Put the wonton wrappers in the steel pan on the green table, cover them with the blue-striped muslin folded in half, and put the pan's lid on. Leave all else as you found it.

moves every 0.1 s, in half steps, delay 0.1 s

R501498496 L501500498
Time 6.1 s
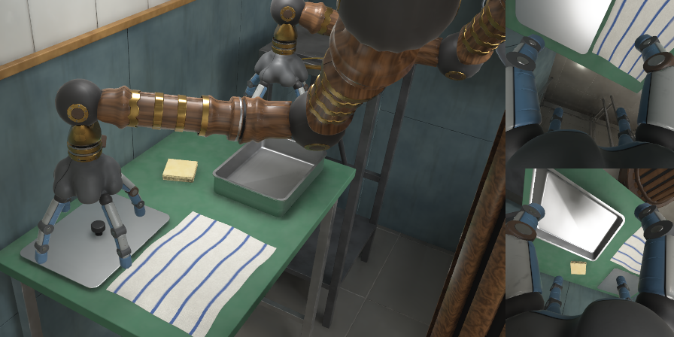C532 R529665583500600500430500429195t500390679i609500679m500609679r391500679e631610569 L436678474500600500570500571195t500610679i610500679m500390679r390500679e540612481

B501496505
L499498496 B504486519
L499498498 B509472536
B513462550
B516456558
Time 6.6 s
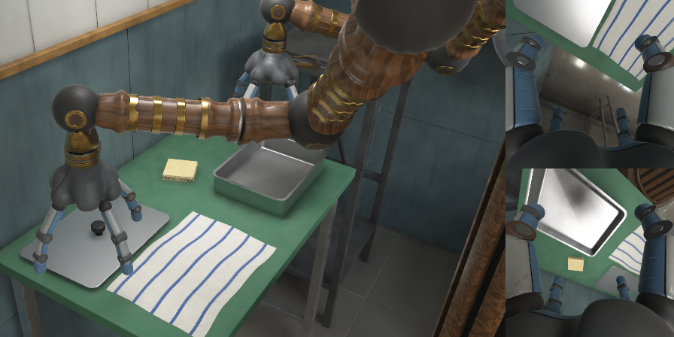C532 R518664584500600500437500422195t500390679i609500679m500609679r391500679e622610581 L437678466500600500563500578195t500610679i610500679m500390679r390500679e540612485

B516455559
B514459553
R500496494 B511468542
B507480527
B502493511
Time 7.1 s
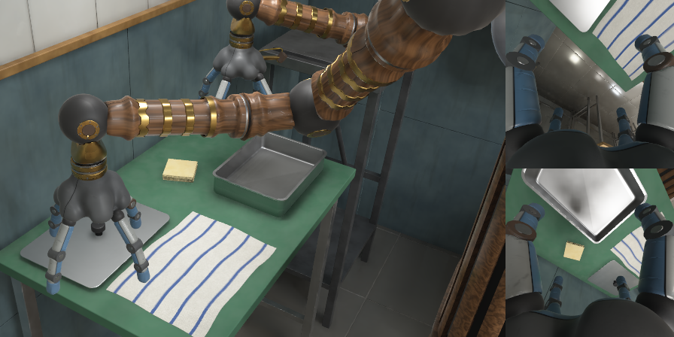C532 R502665589500600499451500413195t500390679i609500679m500609679r391500679e605610600 L441678459500600499549501587195t500610679i610500679m500390679r390500679e540612492

hold
hold
hold
hold
hold
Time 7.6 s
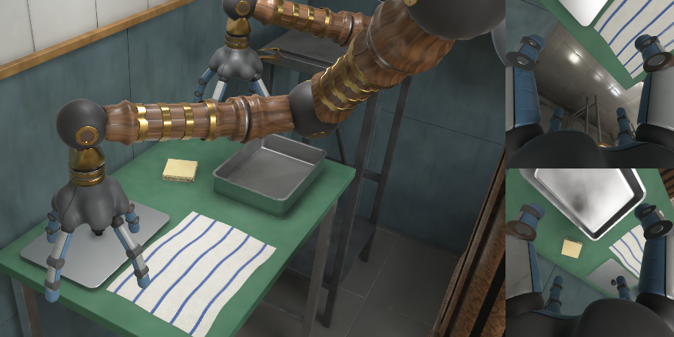C532 R501665587500600500452500412195t500390679i609500679m500609679r391500679e603610602 L441678456500600500548500588195t500610679i610500679m500390679r390500679e540612492

hold
hold
hold
hold
R501500498 L501500498
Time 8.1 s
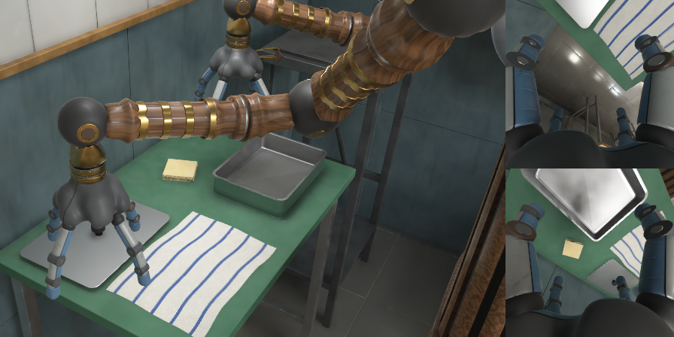C532 R501665587500600500452500412195t500390679i609500679m500609679r391500679e603610602 L441678457500600500548500588195t500610679i610500679m500390679r390500679e540612493

R502510499e494510502 L502510499e496510501
R502524499e494526502 L502526499e496526499
R501538498e494538500 L499540498e496538499
R499548496e495542497 L499550498e495542497
R501550496e495542497 L501550496e497542497
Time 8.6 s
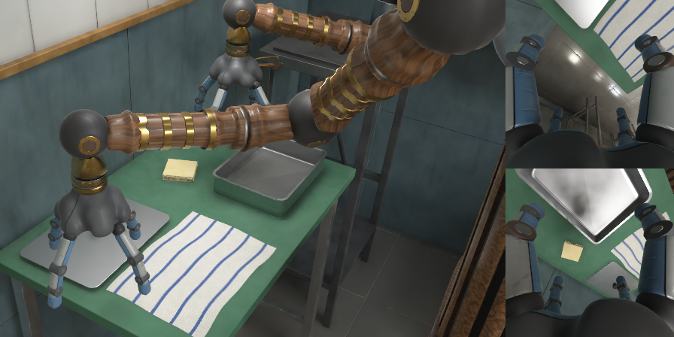C532 R501673588500600500452500412195t500390679i609500679m500609679r391500679e603618602 L441687457500600500548500588195t500610679i610500679m500390679r390500679e540620492

R501540496e496538499 L501542496e498540499
R501534498e496538501 L501536498e496538501
R501536498e494538502 L501536498e496538501
R501538498e494538502 L501538498e496538499
R501532498e494536502 L501534498e494536502
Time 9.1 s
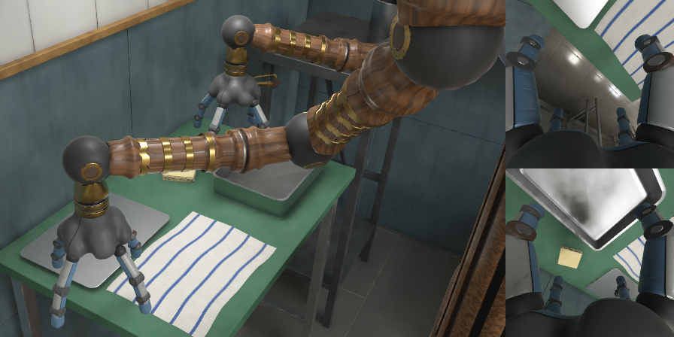C532 R501685588500600500452500412195t500390679i609500679m500609679r391500679e603629601 L441698457500600500548500588195t500610679i610500679m500390679r390500679e540631492

R501518498e493528504 L501520498e495528504
hold
hold
hold
hold
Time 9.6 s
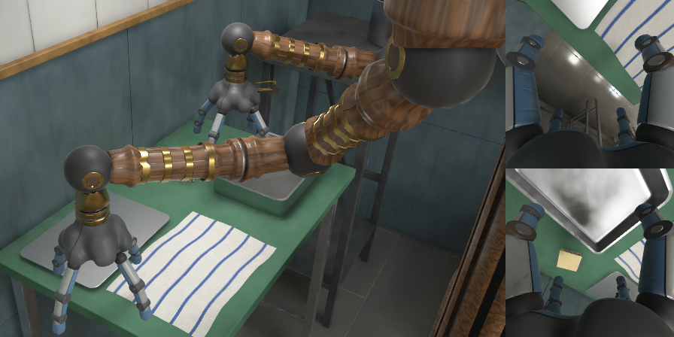C532 R501687588500600500452500412195t500390679i609500679m500609679r391500679e603633602 L441701457500600500548500588195t500610679i610500679m500390679r390500679e540635493

hold
R478510504500492500500t500505500i495500500m500495500r505500500
R456522513500484500500t500511500i489500500m500489500r511500500
R437532519500478500500t500511500i489500500m500489500r511500500
R423540522501474502500t500509500i489500500m500489500r511500500
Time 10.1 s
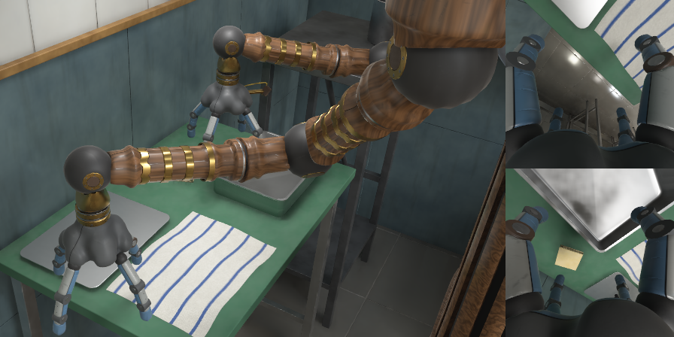C532 R492692590501600499462500408179t500401679i599500679m500599679r401500679e595629603 L441701457500600500548500588195t500610679i610500679m500390679r390500679e540635493

R417542524501472502500t500506500i489500500m500489500r511500500
R418542526502470501500t500505500i489500500m500489500r511500500
R422538525503472503500t500506500i489500500m500489500r511500500
R431534520501476504500t500507500i489500500m500489500r511500500
R447526518501482504500t500508500i489500500m500489500r511500500
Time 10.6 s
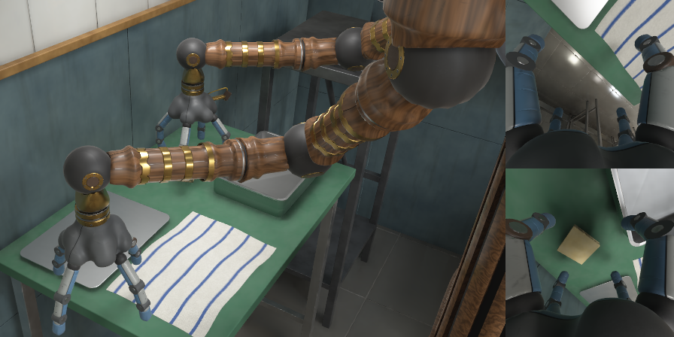C532 R472703597502600499485500401154t500410679i584500679m500584679r416500679e577622601 L441701457500600500548500588195t500610679i610500679m500390679r390500679e540635493

R464518511501486504500t500508500i489500500m500489500r511500500
R483506505t500509500i489500500m500489500r511500500 L501498498
Rt500509500i489500500m500489500r511500500
Rt500509500i495500500m500495500r505500500
Rt500509500i495500500m500495500r505500500
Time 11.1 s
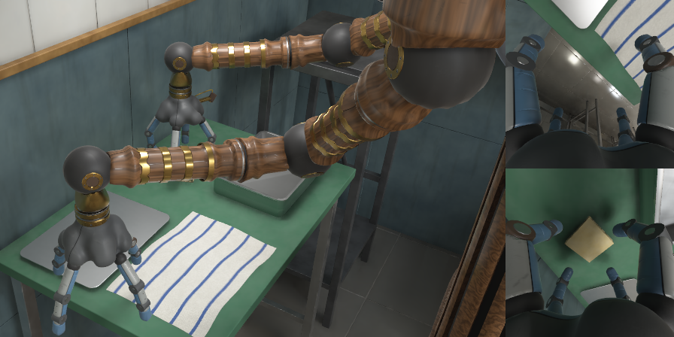C532 R465707599501600499493499400123t500424679i567500679m500567679r433500679e568619598 L441701457500600500548500588195t500610679i610500679m500390679r390500679e540635493

Rt500510500
Rt500506499i488500498m500488498r512500498
Rt500501500i499500500m500499500r501500500
R503498495t500504499i497500499m500497499r503500499
Rt500502500i505500500m500505500r495500500
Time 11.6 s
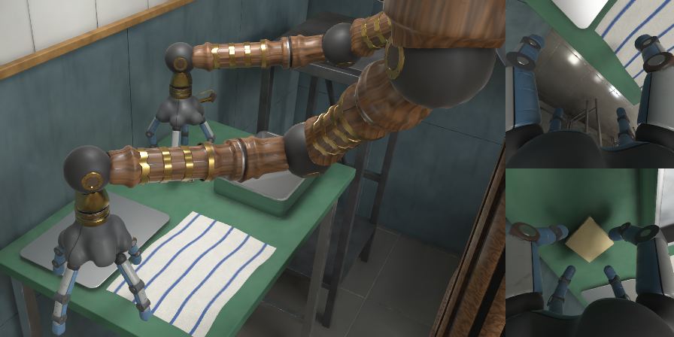C532 R465707599500600500493500400106t500435679i560500679m500560679r439500679e568619598 L441701457500600500548500588195t500610679i610500679m500390679r390500679e540635493

Ri503500500m500503500r497500500
hold
hold
R499514498e488496495
R499532498e484500488
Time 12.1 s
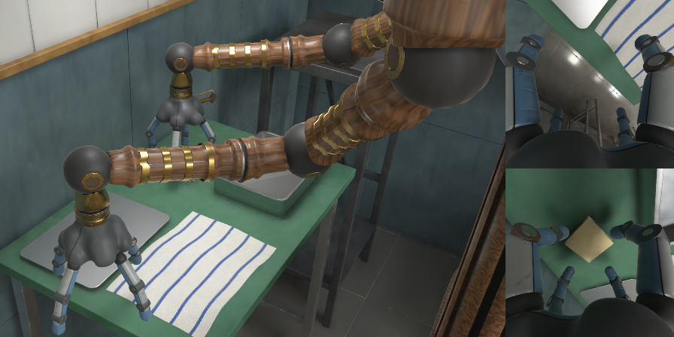C532 R465708599500600499493499400107t500436679i563500679m500563679r437500679e568619598 L441701457500600500548500588195t500610679i610500679m500390679r390500679e540635493

R502542499502500499500e484506482
R501542498
R501534498
R502522499
R501510498
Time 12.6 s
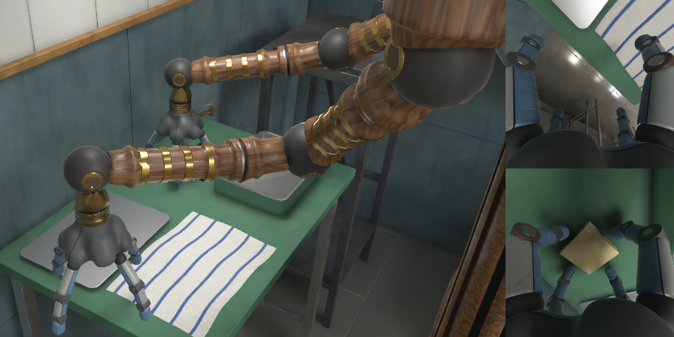C532 R465718599501600500493500400107t500436679i563500679m500563679r437500679e566621595 L441701457500600500548500588195t500610679i610500679m500390679r390500679e540635493

R501502498501500502500
hold
hold
Rt500503500i498500500m500498500r502500500
Rt500505500i495500500m500495500r505500500
Rt500505500
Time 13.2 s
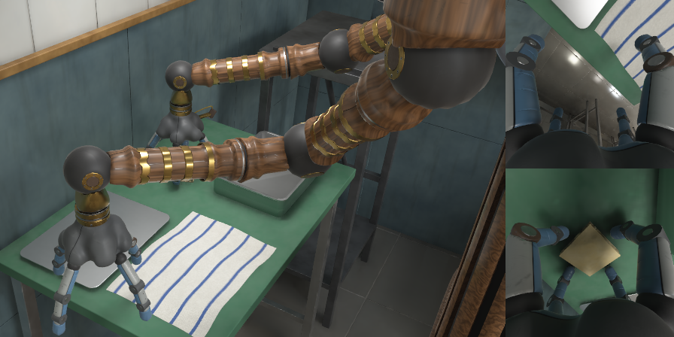C532 R465719599500600500493500400106t500437679i563500679m500563679r437500679e566622594 L441701457500600500548500588195t500610679i610500679m500390679r390500679e540635493

Rt500505500i495500500m500495500r505500500
Rt500505500i495500500m500495500r505500500
Rt500505500i495500500m500495500r505500500
Rt500505500i495500500m500495500r505500500
Rt500505500i495500500m500495500r505500500
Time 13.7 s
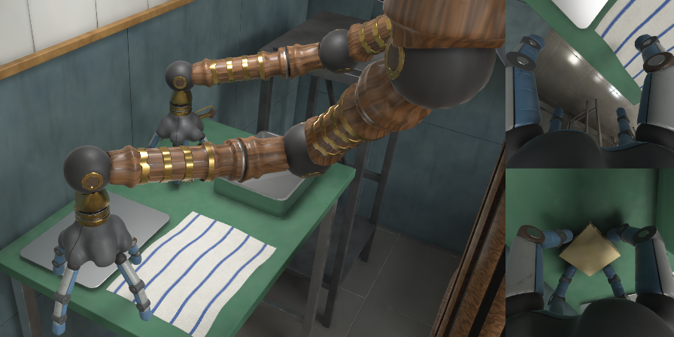C532 R465719599500600500493500400089t500446679i555500679m500555679r445500679e566622594 L441701457500600500548500588195t500610679i610500679m500390679r390500679e540635493

Rt500505500i496500500m500495500r504500500
Rt500501500i499500500m500499500r501500500
Rt500510497i486500496m500485496r514500496
Rt500520493i472500490m500472490r528500490
Rt500526490i463500485m500463485r537500485
hold
Rr535500486
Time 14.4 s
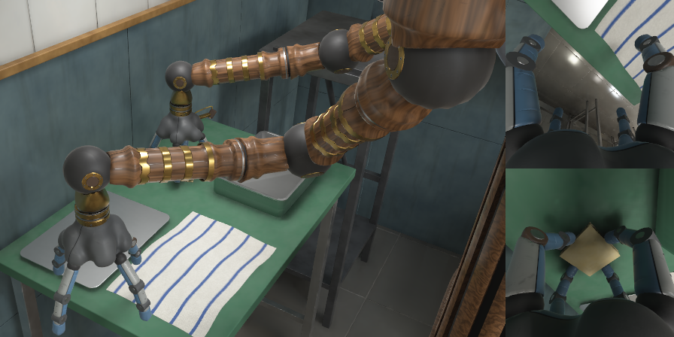C532 R465719599500600500493500400078t500452678i549500678m500550678r451500678e566622594 L441701457500600500548500588195t500610679i610500679m500390679r390500679e540635493

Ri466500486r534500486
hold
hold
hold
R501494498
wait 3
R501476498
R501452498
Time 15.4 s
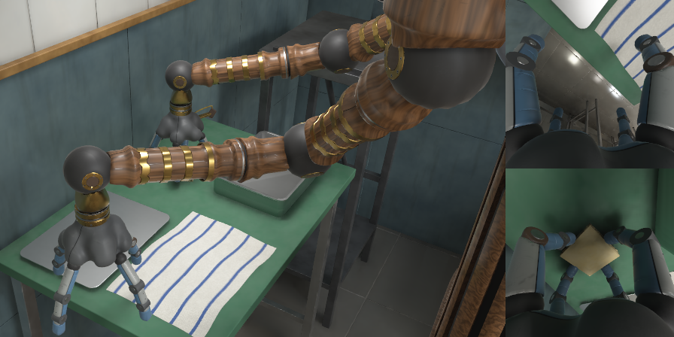C532 R465717599500600500493500400078t500452678i549500678m500550678r451500678e567622595 L441701457500600500548500588195t500610679i610500679m500390679r390500679e540635493

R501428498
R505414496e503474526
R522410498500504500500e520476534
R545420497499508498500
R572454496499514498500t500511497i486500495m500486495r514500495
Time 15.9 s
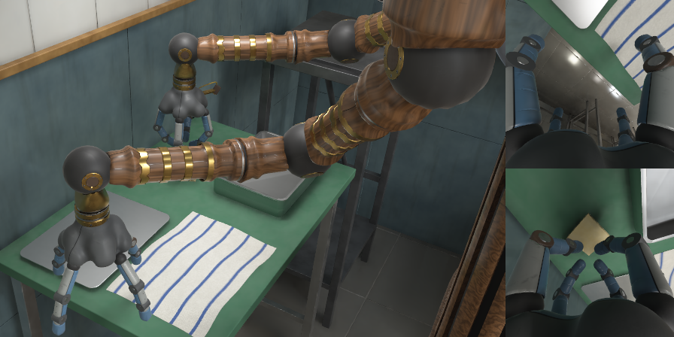C532 R470696599499600501490501400024t500474669i518500665m500518665r482500665e575618603 L441701457500600500548500588195t500610679i610500679m500390679r390500679e540635493

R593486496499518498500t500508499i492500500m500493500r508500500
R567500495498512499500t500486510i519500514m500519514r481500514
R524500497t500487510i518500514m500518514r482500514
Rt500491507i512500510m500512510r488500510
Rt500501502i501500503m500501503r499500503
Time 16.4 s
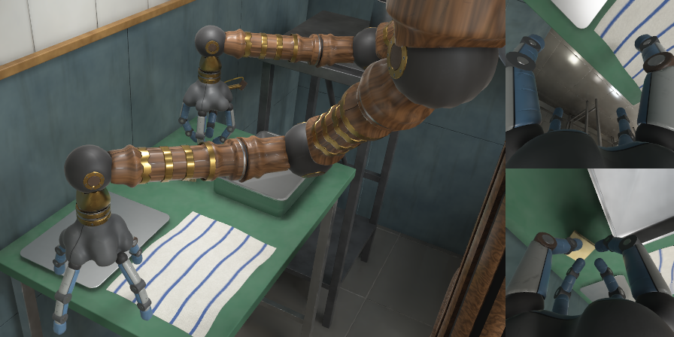C532 R482694599499600500482500402044t500467679i530500678m500530678r470500679e587623606 L442701457500600500548500588195t500610679i610500679m500390679r390500679e539635493

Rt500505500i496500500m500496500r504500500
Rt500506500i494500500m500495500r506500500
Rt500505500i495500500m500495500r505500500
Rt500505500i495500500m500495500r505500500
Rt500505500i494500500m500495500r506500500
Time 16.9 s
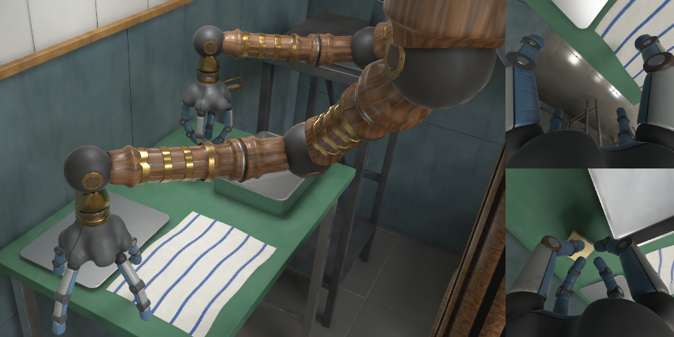C532 R483694599500600500482500402030t500474679i524500679m500524679r477500679e587623606 L442701457500600500548500588195t500610679i610500679m500390679r390500679e540635493

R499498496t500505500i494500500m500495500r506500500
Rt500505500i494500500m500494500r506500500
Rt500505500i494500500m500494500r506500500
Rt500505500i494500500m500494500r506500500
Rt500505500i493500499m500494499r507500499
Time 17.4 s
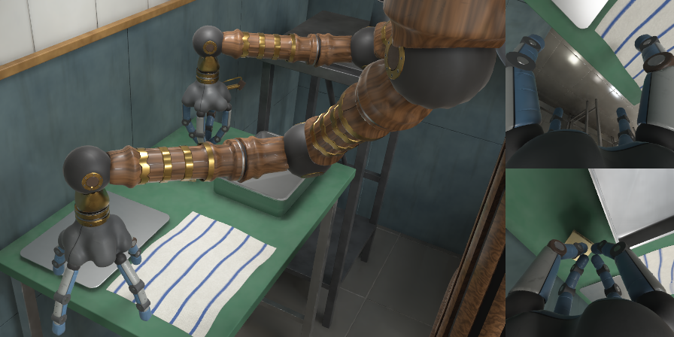C532 R482694599500600500482500402015t500482679i516500680m500517679r484500680e587623606 L441701457500600500548500588195t500610679i610500679m500390679r390500679e540635493

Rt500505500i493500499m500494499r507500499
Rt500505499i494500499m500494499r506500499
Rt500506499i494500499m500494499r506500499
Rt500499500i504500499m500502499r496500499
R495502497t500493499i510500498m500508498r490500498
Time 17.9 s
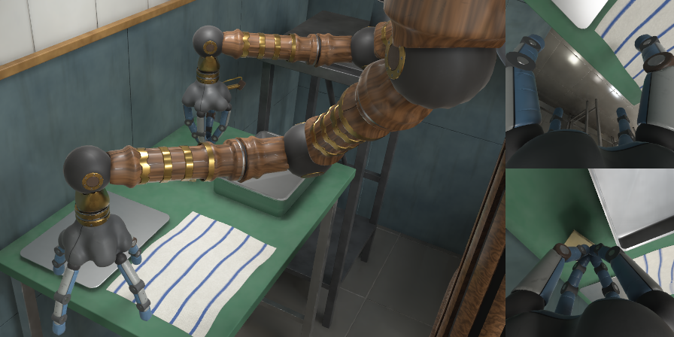C532 R482694599500600500482500402007t500487680i511500680m500513680r489500680e587623605 L441701457500600500548500588195t500610679i610500679m500390679r390500679e540635493

R491508498500498500500t500487499i516500499m500513498r485500498
R487510500500496500500t500484500i518500500m500517500r482500500
R485510498t500483500i518500501m500519501r481500501
R483512499501496502500t500483500i518500500m500519501r481500501
R483514499t500483500i518500500m500519500r481500500
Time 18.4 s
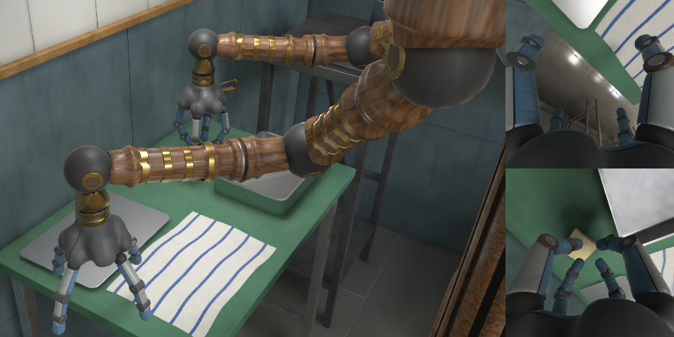C532 R478698599500600500484500401053t500463679i535500679m500536679r464500679e583622604 L441701457500600500548500588195t500610679i610500679m500390679r390500679e540635493

R481516499502496499500t500483500i519500500m500518500r482500500
R479518498502496499500t500483500i519500500m500518500r482500500
R479518500500496500500t500484500i517500500m500517500r483500500
R479516500501496502500t500490500m500511500r489500500
R481514499501496502500
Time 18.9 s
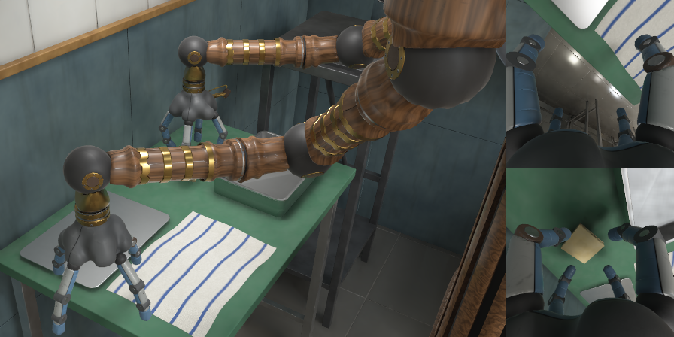C532 R472703600500600500488500401105t500437679i562500679m500562679r438500679e576621602 L441701457500600500548500588195t500610679i610500679m500390679r390500679e540635493

R485512498
R485510500501496502500
R487508498
R489508499502498499500
R491506498
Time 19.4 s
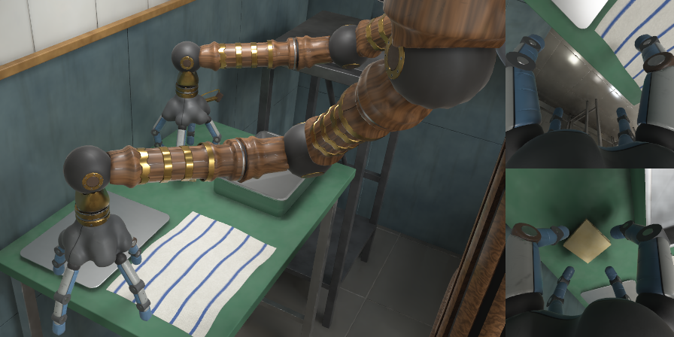C532 R468707600500600500491500400107t500436679i563500679m500563679r437500679e572620599 L441701457500600500548500588195t500610679i610500679m500390679r390500679e540635493

R493504498
R495502497501498502500
R498500499
hold
hold
hold
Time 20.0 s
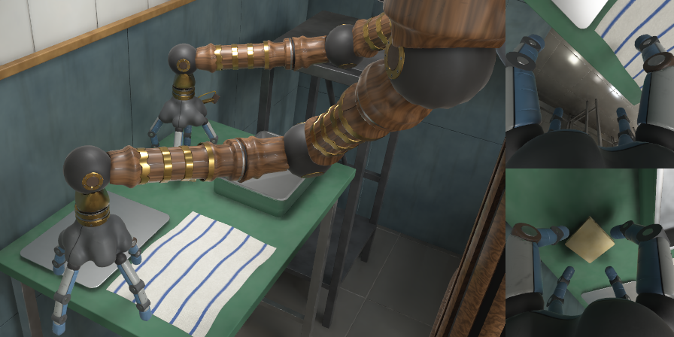C532 R466708600500600500492500400107t500436679i563500679m500563679r437500679e570620599 L441701457500600500548500588195t500610679i610500679m500390679r390500679e540635493

hold
hold
R503500495
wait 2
R501502498
R501522498500498500500
R501544498
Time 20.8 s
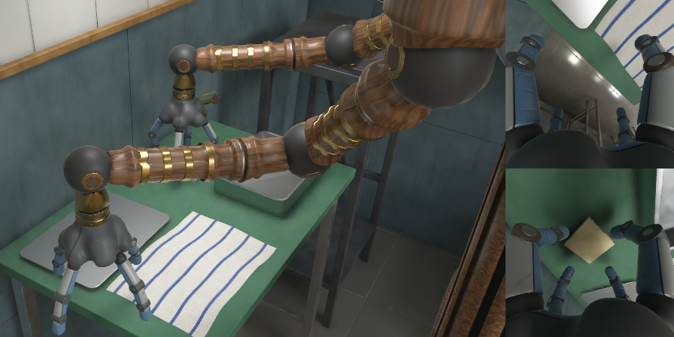C532 R467708600500600500492500400107t500436679i563500679m500563679r437500679e570620598 L441701457500600500548500588195t500610679i610500679m500390679r390500679e540635493

R499548498500498500500
R501538498500496500500
R501520498
hold
hold
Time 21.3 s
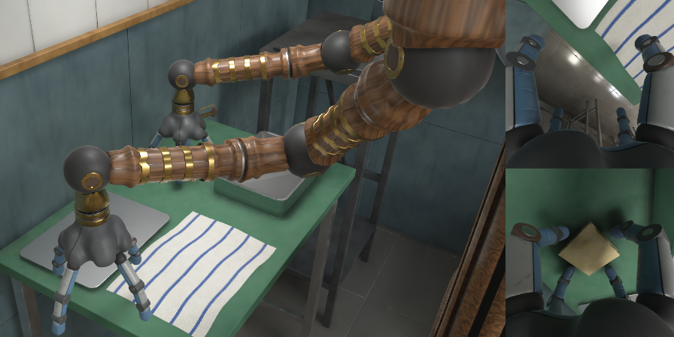C532 R466719600500600499495499400107t500436679i563500679m500563679r437500679e568623594 L441701457500600500548500588195t500610679i610500679m500390679r390500679e540635493

hold
hold
Rt500505500i495500500m500495500r505500500
hold
Rt500505500i495500500m500495500r505500500
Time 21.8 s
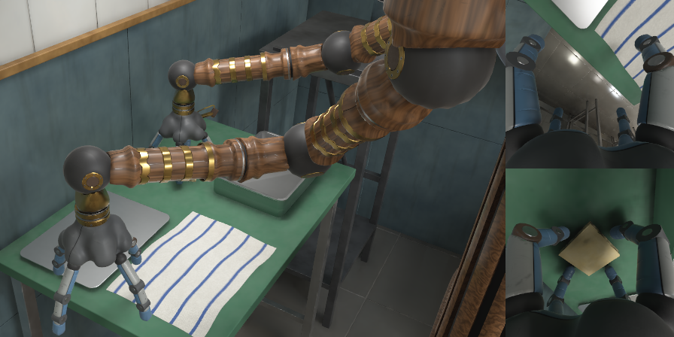C532 R466719600500600500495500400103t500439679i561500679m500561679r439500679e568623595 L441701457500600500548500588195t500610679i610500679m500390679r390500679e540635493

Rt500505500i495500500m500495500r505500500
Rt500505500i495500500m500495500r505500500
Rt500506500i495500500m500495500r505500500
Rt500506500i495500500m500495500r505500500
Rt500506500i495500500m500495500r505500500
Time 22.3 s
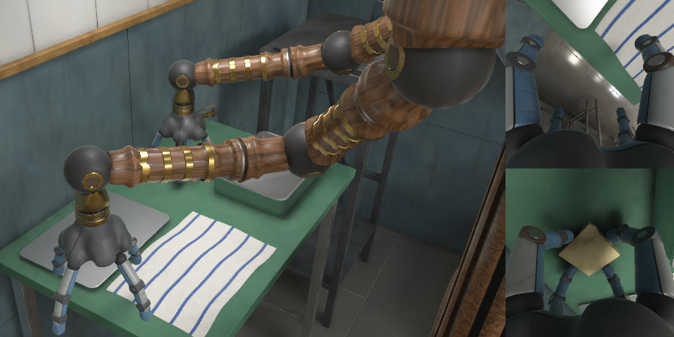C532 R466719600500600500495500400086t500448679i553500679m500553679r447500679e568623595 L441701457500600500548500588195t500610679i610500679m500390679r390500679e540635493

Rt500500499i500501500m500499500r505500500
Rt500506498i493500498m500493498r507500498
Rt500516495i478500493m500478493r521500493
Rt500526491i465500487m500466487r533500487
Rt500527490i463499485m500463485r536500485
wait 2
Rt500524490
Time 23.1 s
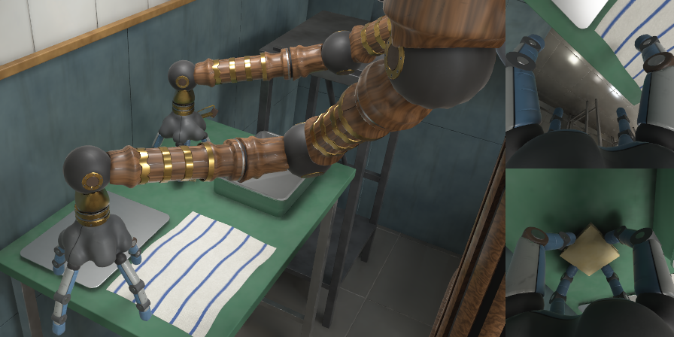C532 R466719600500600500495500400078t500452678i550500678m500549678r451500678e568623595 L441701457500600500548500588195t500610679i610500679m500390679r390500679e540635493

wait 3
R501476498
R501452498e496480516
R501430498
R505416496
R520410496499504498500
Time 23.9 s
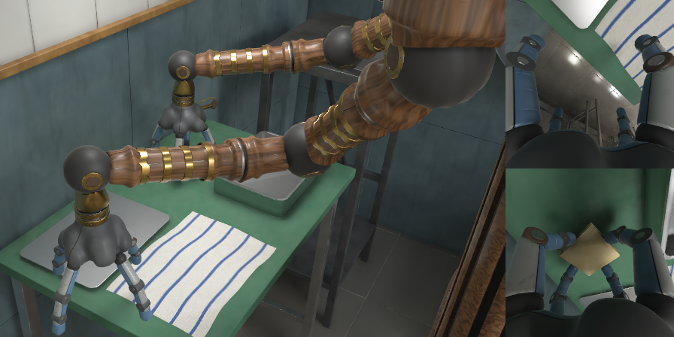C532 R467708600500600500495500400078t500452678i550500678m500549678r451500678e571619600 L441701457500600500548500588195t500610679i610500679m500390679r390500679e540635493

R541418496499510498500
R567448495499514498500e558508527
R591480492499518498500e576526519
R602498491498520499500e588538508
R602506493498520499500e587540499
